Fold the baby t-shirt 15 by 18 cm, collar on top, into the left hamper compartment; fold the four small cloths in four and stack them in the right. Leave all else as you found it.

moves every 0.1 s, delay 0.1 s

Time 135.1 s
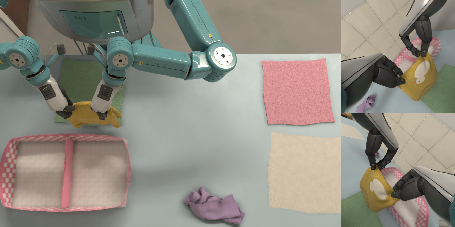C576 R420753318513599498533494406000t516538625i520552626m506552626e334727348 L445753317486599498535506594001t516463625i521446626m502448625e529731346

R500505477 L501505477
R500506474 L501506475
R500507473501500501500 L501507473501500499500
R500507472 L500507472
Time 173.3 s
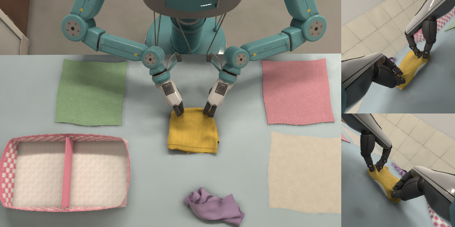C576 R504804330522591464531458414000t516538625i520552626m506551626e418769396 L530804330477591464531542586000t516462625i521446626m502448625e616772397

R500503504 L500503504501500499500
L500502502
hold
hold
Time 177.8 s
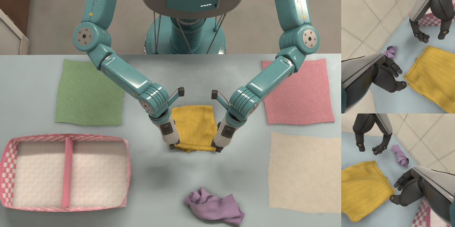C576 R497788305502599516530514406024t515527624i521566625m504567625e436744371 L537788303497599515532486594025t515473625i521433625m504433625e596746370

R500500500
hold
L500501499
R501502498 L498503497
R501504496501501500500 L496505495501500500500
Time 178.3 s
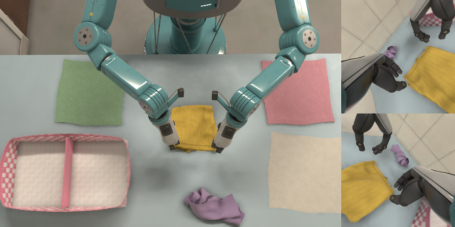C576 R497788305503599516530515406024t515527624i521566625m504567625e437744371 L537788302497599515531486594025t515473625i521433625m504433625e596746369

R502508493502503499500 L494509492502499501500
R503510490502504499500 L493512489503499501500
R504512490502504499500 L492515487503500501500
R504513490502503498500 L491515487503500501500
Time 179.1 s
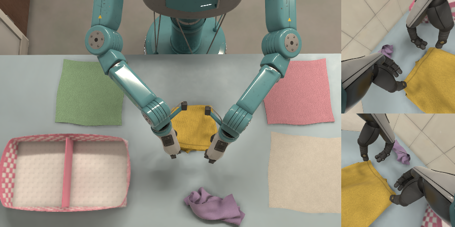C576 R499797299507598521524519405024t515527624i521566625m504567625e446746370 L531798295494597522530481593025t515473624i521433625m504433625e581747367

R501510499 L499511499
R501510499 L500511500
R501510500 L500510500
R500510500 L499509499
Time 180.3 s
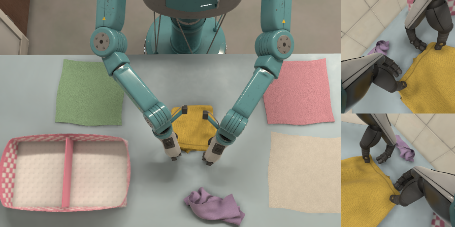C576 R500805298507598521524518405024t515527624i521566625m504567625e448750371 L530807294494597522530481593025t515473624i521433625m504433625e578749368

Rt500504500i500495500m500496500 Lt500494500i500505500m500505500
hold
Rt500504500i500495500m500496500 L500500501i500505500
R500501500t500504500i500495500m500496500 Lt500495500i500505500m500505500
R500501501501501500500t500504500i500495500m500496500 L500501501t500495500i500505500m500505500
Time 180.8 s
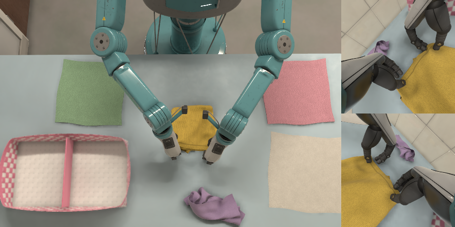C576 R500805298507598521524518405016t515531624i521561625m504562625e448750371 L530807294494597522530481593014t515467625i521438625m504438625e578749368

Rt500504500i500495500m500496500e500497499 Lt500495500i500505500m500505500
Rt500504500i500494500m500496500 Lt500495500i500505500m500505500
R500501500t500504500i500494500m500496500 Lt500495500i500505500m500505500
Rt500505500i500494500m500495500 Lt500495500i500506500m500505500
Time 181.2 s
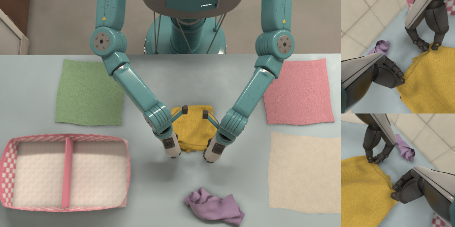C576 R500806299507597521523519405006t515535624i521555626m504557625e448749371 L530807295494597522530481593002t515461625i521445626m504444625e578750368

Rt500505500i500494499m500495500 Lt500494500i500506500m500505500
Rt500506500i500494498m500495500 Lt500494500i500506499m500505500
Rt500507500m500495500 Lt500494499i500506498m500505500
Rt500504500m500494500 Lt501491497i499507498m500502499
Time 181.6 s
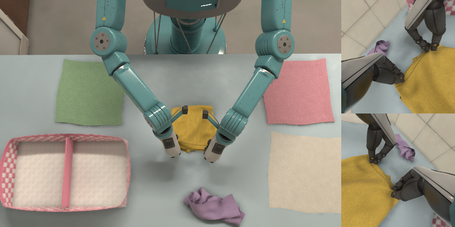C576 R500806299507597521523519405000t515537626i521551626m504552626e448749371 L530807295494597522530481593000t515458626i522449626m504450626e578750368

Rt500506498i500498499m500499499 Lt502477491i498516493m501507496
Rt501518494i499490496m500495497 Lt504467485i496523489m501511494
Rt503529488i498482493m501492495 Lt505465483i498524488m501511494
Rt504536483i497477489m501489494
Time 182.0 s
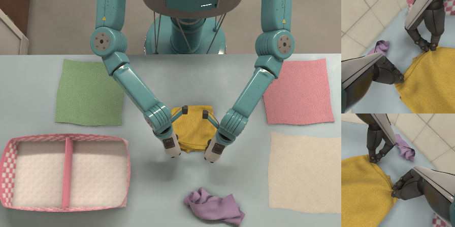C576 R500806299507597521523519405000t515540625i521551626m504549625e448749371 L530807295494597522530481593000t513456625i521452625m504452625e578750368

Ri497477489 Li497521489m501511494
Lt507467484
hold
hold
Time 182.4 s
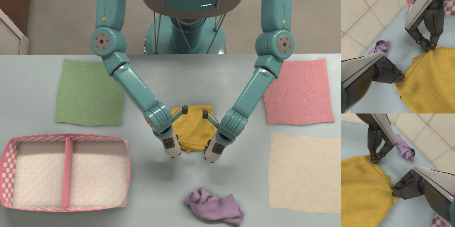C576 R500806299507597521523519405000t514541625i521550625m502548624e448749371 L530807295494597522530481593000t513454624i522453625m504452626e578750368

Ri497478489
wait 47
R500498500 L500499501t506469485i497520490m501511494
R500496501 L500498501t504481492i498510495m500503497
R500494502499500499500 L501497500t503504499i500493500m500491499
R500492502498500499500 L501495500t502517500i501483500m500486500
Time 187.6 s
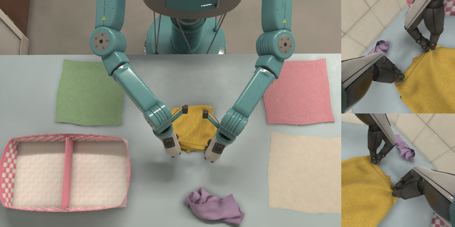C576 R500804299508598521523519405000t514541625i521550625m502548624e447749371 L530806295494597522530481593000t513454624i522449626m504449625e579749368

R500490503498500499500 L502493500t503515500i501485500
R500488504498500499500 L502492501t501515500i499488500m500490500
R500487504498500500500 L502491501t500507500m500494500
R500487503498500500500 L503491501
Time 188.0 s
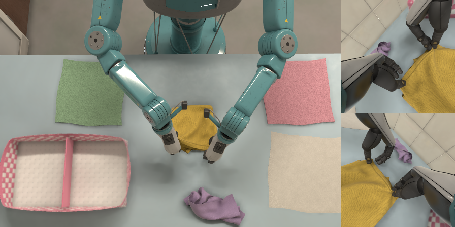C576 R500800301508598518523515404000t513542625i521549625m502548624e443749371 L531803295494598522530481593022t515471624i521434625m504435625e581749368

R500487503498499499500 L503491500
R500488503498500499500 L502492500e504493498
R501489503498500499500 L502493500
R500490503 L502494500
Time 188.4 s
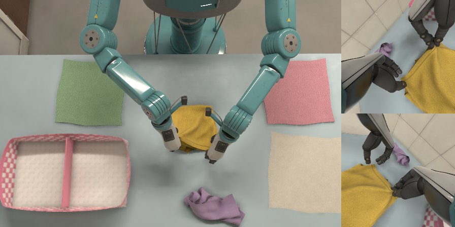C576 R500794302509599514524512404000t513542625i521549625m502548624e440747372 L532799295494598521530481593024t515472624i521434625m504434625e583746368

R500493502499500500500 L501496501
R500496501 L501497500
L501499500
hold
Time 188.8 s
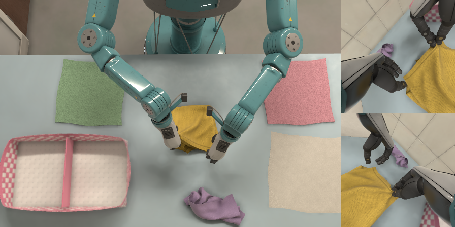C576 R500792302509599513524511403000t513542625i521549625m502548624e439747372 L533798295494597522530481593024t515473624i521434625m504434625e584746367

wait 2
L499502501499501501500t500506500i500495500m500495500
L497504502498501501500t500509500i500491500m500491500
L497507503496501502500
L497509502495502502500
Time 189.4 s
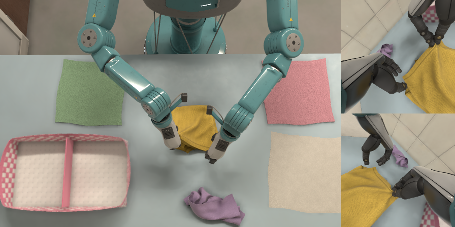C576 R500792302509599514524511404000t513542625i521549625m502548624e439747372 L532800296493598519532485594039t515480624i521426625m504426625e586748368

L499510502495502502500
L498510502496501501500
L499511501496501501500
L499511501497501501500
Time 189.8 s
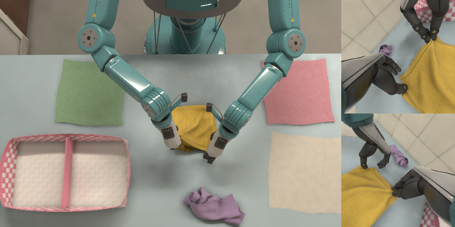C576 R500792302509599514524511404000t513542625i521549625m502548624e439747372 L531804296491599512534491594041t515481624i521425625m504425625e588752370

L500509501497500501500
L500506501498500501500
L500503500
hold
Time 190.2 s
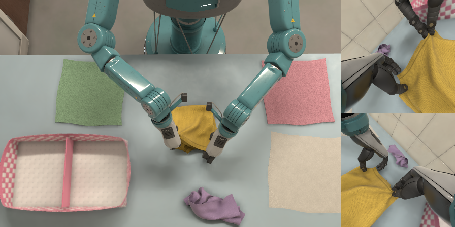C576 R500792302509599514524511404000t513542625i521549625m502548624e439747372 L531807297490599510535494594041t515481624i521425625m504425625e589754371

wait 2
Lt500494500i500504500m500505500
L500501500
Lt500494500i500504500m500505500
L500501500t500496500i500504500m500505500
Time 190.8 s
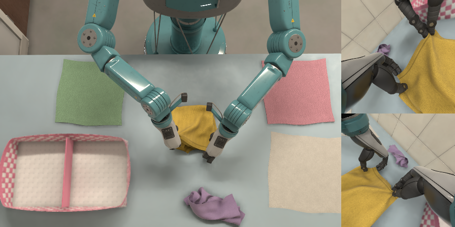C576 R500792302509599514524511404000t513542625i521549625m502548624e439747372 L531807296490599510535494594033t515477624i521428625m504429625e589754372

Lt500496500i500504500m500505500
Lt500496500i500504500m500505500
Lt500496500i500504500m500505500
Lt500496500i500504500m500505500
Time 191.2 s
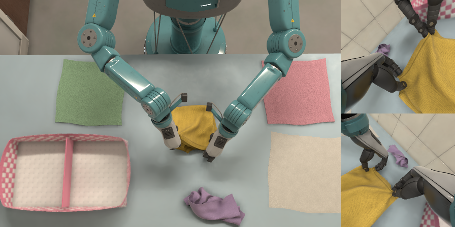C576 R500792302509599514524511404000t513542625i521549625m502548624e439747372 L531807296490599510535494594023t515472624i521433625m504435625e589754372

Lt500496500i500504500m500505500
Lt500496500i500504500m500506500
Lt500496500i500504500m500506500
Lt500495500i500504500m500506500
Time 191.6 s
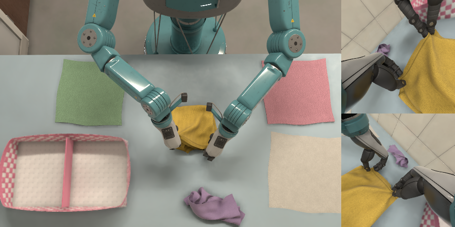C576 R500792302509599514524511404000t513542625i521549625m502548624e439747372 L531807296490599510535494594014t515468624i521437625m504440626e589754372

Lt500495500i500504500m500506500
Lt500495500i500504500m500506500
Lt500495500i500504500m500506499
Lt500495500i500504500m500506499
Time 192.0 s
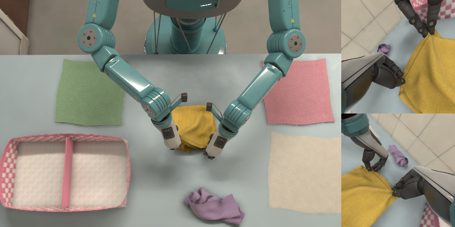C576 R500792302509599514524511404000t513542625i521549625m502548624e439747372 L531807296490599510535494594003t516463625i521442625m504448626e589754372

Lt499495500i500505500
Lt499493499i500505500
Lt499492499i500506500
Lt500497499i500507499
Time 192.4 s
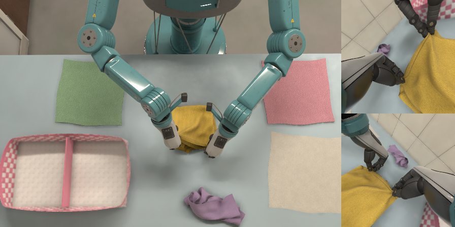C576 R500792302509599514524511404000t513542625i521549625m502548624e439747372 L531807296490599510535494594000t515460626i521445626m503450626e589754372

Lt500496498
Lt501483494i499511496m501507497
Lt502470488i498517492m501510495
Lt504462482i498521489m502512493
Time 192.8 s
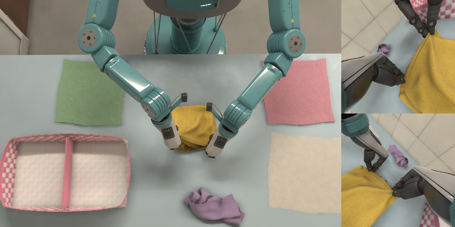C576 R500792302509599514524511404000t513542625i521549625m502548624e439747372 L531807296490599510535494594000t515462626i521449626m503453626e589754372

Lt503461483
Li496521489m502507495
hold
hold
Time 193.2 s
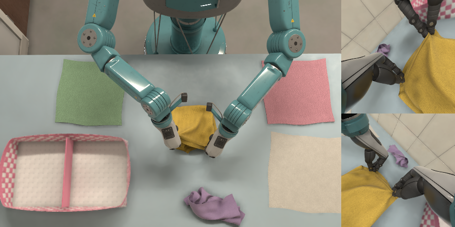C576 R500792302509599514524511404000t513542625i521549625m502548624e439747372 L531807296490599510535494594000t516459626i521446627m503455624e589754372

Lm501509495
hold
hold
Lt503465483i497526488
hold
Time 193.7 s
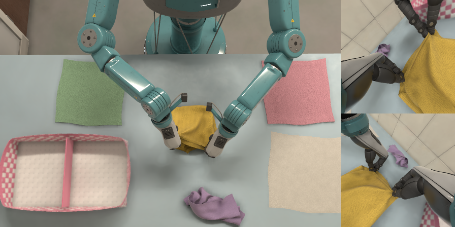C576 R500792302509599514524511404000t513542625i521549625m502548624e439747372 L531807296490599510535494594000t516458626i522445627m505455624e589754372

hold
hold
hold
hold
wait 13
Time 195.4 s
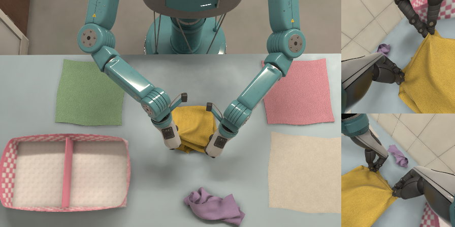C576 R500792302509599514524511404000t513542625i521549625m502548624e439747372 L531807296490599510535494594000t516456625i523445627m505461621e589754372

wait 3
L500500500499500500500
hold
hold
L501499501
R500499500 L501496501500499500500
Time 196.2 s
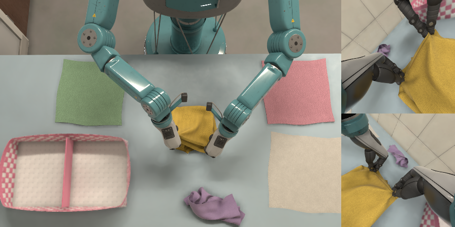C576 R500792302509599514524511404000t513542625i521549625m502548624e439747372 L531807296490599509535495594000t516456625i523445627m505461621e590755372

R500499501499500500500 L501493502
R500499501 L502488503501498499500
R500499502 L502485504502498499500
R500498502 L502483505502498499500
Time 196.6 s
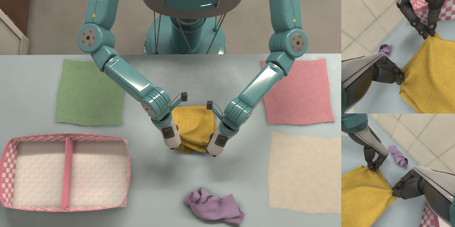C576 R500792302509599513524510403000t513542625i521549625m502548624e438747372 L532805297491599509533495594000t516456625i523445627m505461621e591754372

R500497502 L502482506502498499500
R499495504 L502480508503498500500
R499492506501500500500 L502478510503498500500
R500489508502500500500 L502477513503498499500
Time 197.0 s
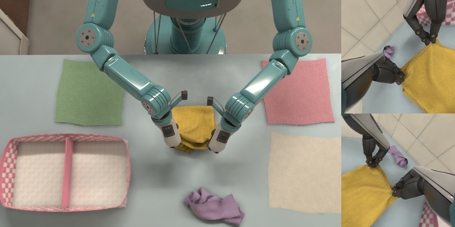C576 R500790304509599513524510403000t513542625i521549625m502548624e437746372 L533796301491599512529491595000t516456625i523445627m505461621e595750371

R500488509502500500500 L502477514503497499500
R500489507502500500500 L502481511e508490498
R500492505 L501487508502498499500
R500496503 L501494504
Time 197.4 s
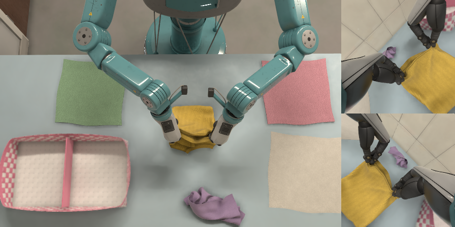C576 R500786307509598515524513404000t513542625i521549625m502548624e435745372 L534787306492599515526488596000t516456625i523445627m505461621e598747370

hold
hold
L500500500
hold
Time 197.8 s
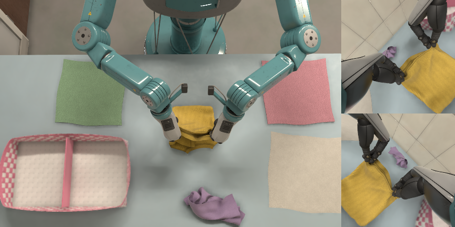C576 R500785308509598516524513404000t513542625i521549625m502548624e435745372 L534786307492598516525486596000t516456625i523445627m505461621e598747370

hold
hold
hold
hold
